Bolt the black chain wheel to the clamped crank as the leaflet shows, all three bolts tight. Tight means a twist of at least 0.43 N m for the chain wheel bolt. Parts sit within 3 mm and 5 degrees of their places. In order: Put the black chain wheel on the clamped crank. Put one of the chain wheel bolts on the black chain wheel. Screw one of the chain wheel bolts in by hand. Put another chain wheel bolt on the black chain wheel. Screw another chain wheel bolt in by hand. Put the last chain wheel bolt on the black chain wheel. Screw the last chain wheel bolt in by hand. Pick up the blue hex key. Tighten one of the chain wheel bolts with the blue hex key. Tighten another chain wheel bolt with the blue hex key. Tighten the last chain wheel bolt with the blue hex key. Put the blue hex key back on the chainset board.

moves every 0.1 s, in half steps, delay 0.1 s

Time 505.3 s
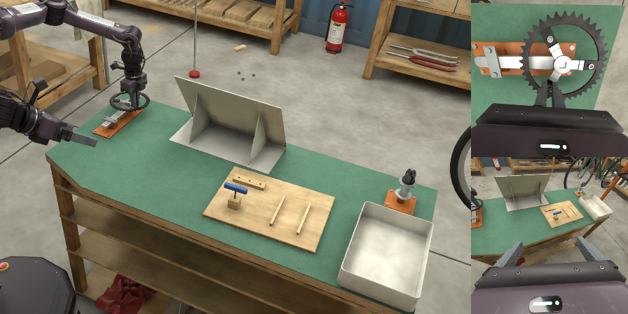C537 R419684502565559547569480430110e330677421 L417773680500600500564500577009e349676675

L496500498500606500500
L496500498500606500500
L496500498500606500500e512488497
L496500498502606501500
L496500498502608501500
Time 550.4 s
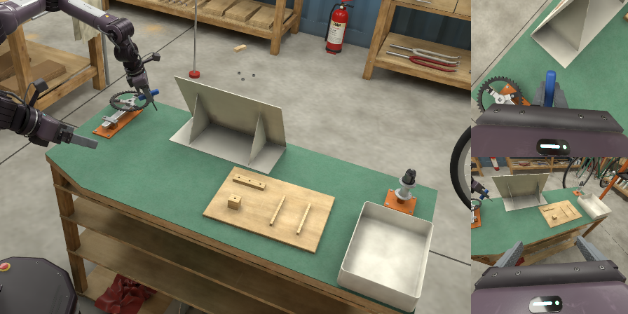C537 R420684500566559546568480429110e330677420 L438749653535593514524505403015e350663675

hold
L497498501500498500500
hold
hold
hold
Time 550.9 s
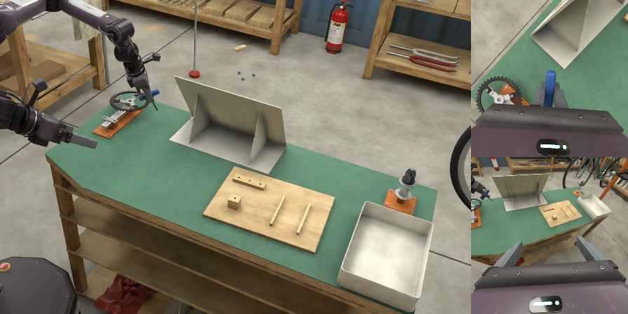C537 R420684500566559546568480429110e330677420 L438748653535593514525505403015e350663675

hold
B502499498
B508494492
B517488483
B526482475
B533476468
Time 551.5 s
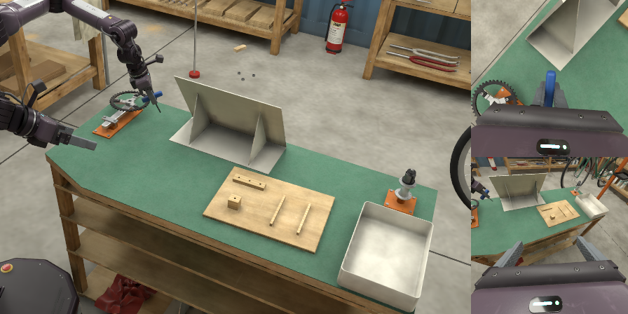C537 R422683493568559543565479427110e330676414 L446748646536593512521505402015e363663668

B538471462
B542468458
B545467455
B546466454
B545466455
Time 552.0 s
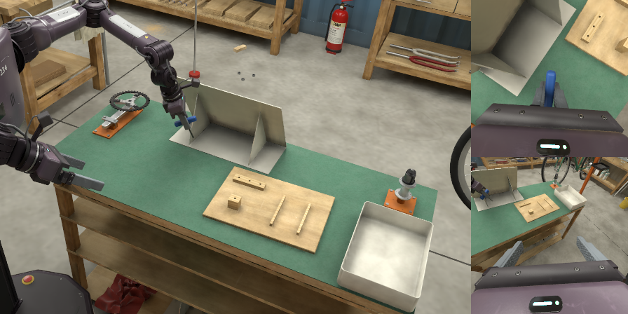C537 R436684453574560531551480417110e331677393 L487749599537593506504505400015e405663639

B542468457
B538472461
B533476467
B526481474
B518487482
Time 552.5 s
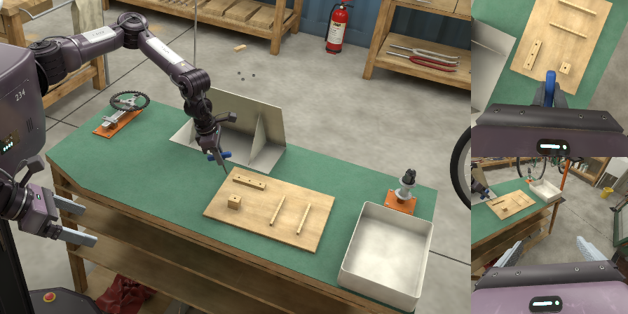C537 R441684421578559521540480411110e328677376 L510748559537593502490506401015e436663609

B510494490
hold
hold
hold
hold
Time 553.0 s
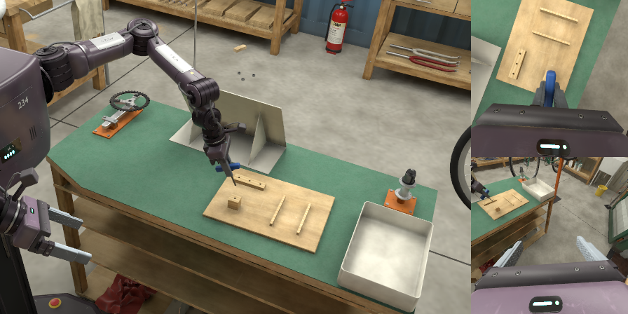C537 R441684416578559519538479410110e328677374 L513748553538593500488505401015e439663605

hold
hold
hold
hold
hold
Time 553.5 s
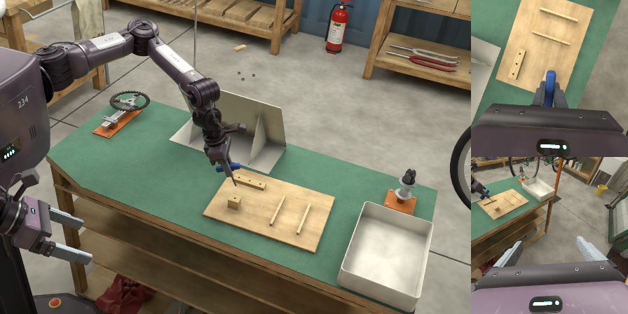C537 R441684416578559519538480410110e328677374 L514749552537593500488505401015e439663605

hold
L504508502502506510500
L509520504504514519500
L514526504504518530500
L516524503505520537500
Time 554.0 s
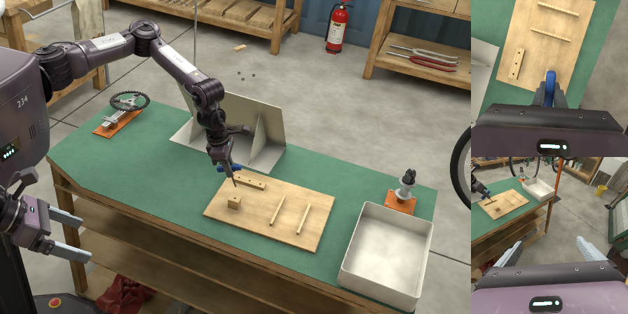C537 R441684416578559519538480410110e328677374 L515752553527596500480506402015e445663599

L515522500503518537500
L511522500502516529500
L504524500501512518500
L502524501500508509500
L499516502
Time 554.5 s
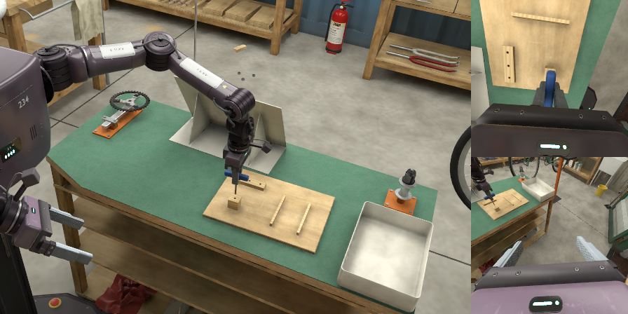C537 R441684416578560519538480410110e328677374 L519759553501600500465500406015e456665582

hold
hold
hold
hold
L496502500
L496508500
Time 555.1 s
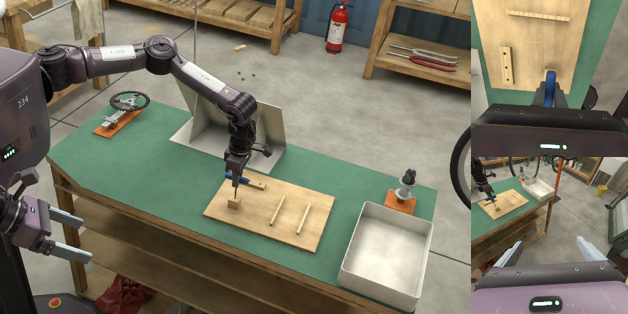C537 R441684416578559519538480410110e328677374 L519761553500600500464500407015e456665582

L497510501500502500500
L497508501
L497506501
hold
hold
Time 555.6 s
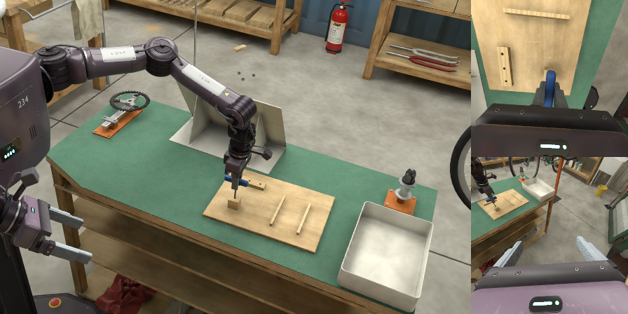C537 R441684416578559519538480410110e328677374 L519763553500600500463500407015e456667581

L497498501
L497510501
L497522501
L497526501
L497524501
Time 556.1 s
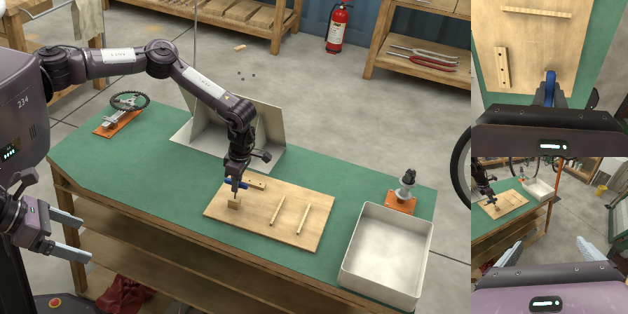C537 R441684416578559519538480410110e328677374 L519767553500600500463500407015e456669580

L497518501
L497512501
L497504501
L497500501
hold
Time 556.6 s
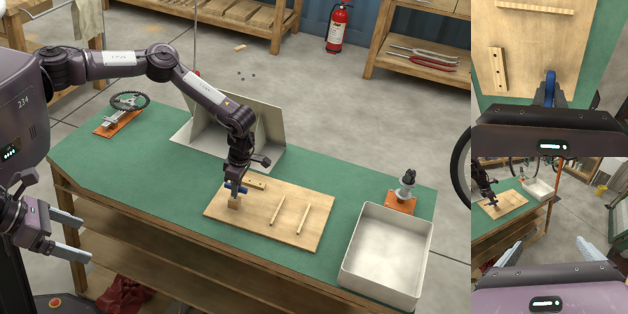C537 R441684416578559519538480410110e328677374 L519771553500600500463500407015e457670579

hold
L497498501500500500530
hold
hold
hold
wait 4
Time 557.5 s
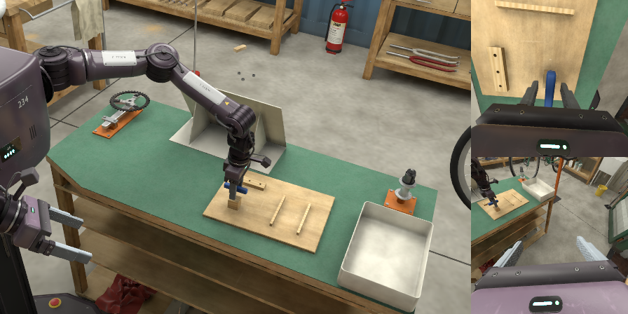C537 R441684416578559519538480410110e328677374 L519771553500600500463500407045e457670579

L498486499
L498462499
L493434501500500496500
L487410501500500489500
L473408501500500480500
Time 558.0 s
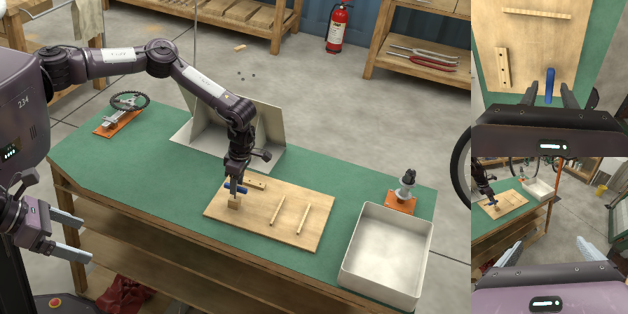C537 R441684416578559519538480410110e328677374 L519760553502600500463501407045e453664586

L460422502500500470500e446472581
L450438500500500465500e438486580
L444448497500500470500e439496567
L446460498500500476500
L457472498499500487500
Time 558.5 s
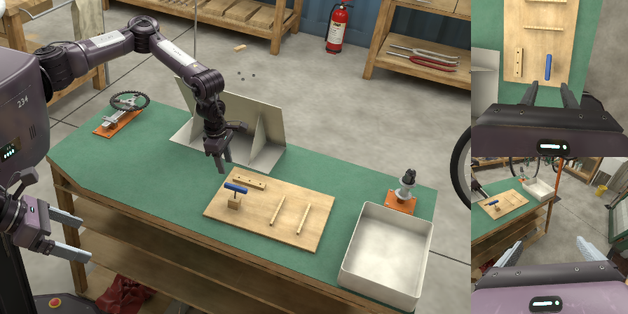C537 R441684416578559519538480410110e328677374 L505740553532595501466512407045e436661607

L470482500500500496500
hold
L496498500500500500500
hold
hold
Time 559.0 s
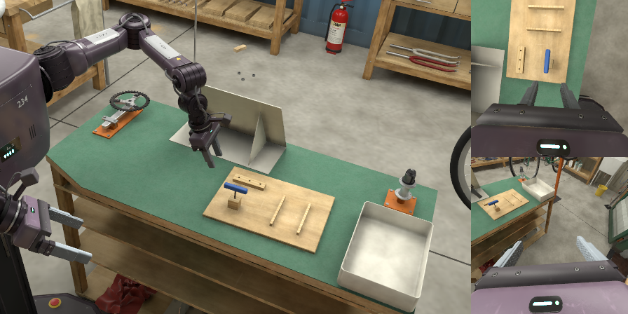C537 R441684416578559519538480410110e328676374 L502738553534594501466513407045e433661610

hold
hold
hold
hold
hold
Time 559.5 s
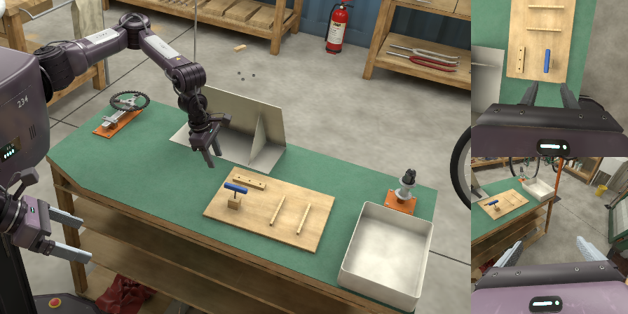C537 R441684416578559519538480410110e328677374 L502738553534594501466513407045e433661610

hold
hold
